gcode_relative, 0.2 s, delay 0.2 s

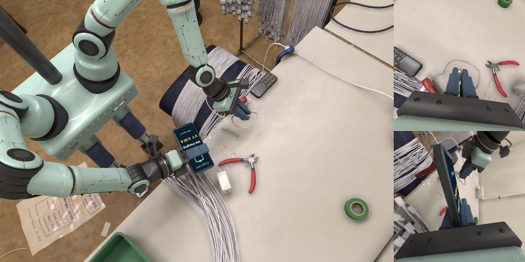R 408 161 105, 26 90 -34, 27 27 93, 13. L 417 348 76, 56 23 -80, 41 -91 2, 10. Camera 690 -8 986, -35 21 -91, 71 69 -12

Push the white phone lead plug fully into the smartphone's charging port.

T1 G91 G1 X10.9 Y36.5 Z-6.9 A0.0 B0.0 C0.0 S0.0
T2 G91 G1 X-20.5 Y6.5 Z6.6 A-5.0 B1.5 C-10.1 S1.2
